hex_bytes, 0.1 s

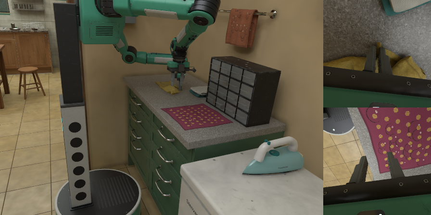R 102 385 1302, 0 100 0, 94 0 33, 40. L 164 555 1751, 0 100 0, -18 0 -98, 7. Base. Camera 1485, 2 38 93, 100 -5 0

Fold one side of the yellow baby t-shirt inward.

800800800800800800A26800800800800800800FC2800800800
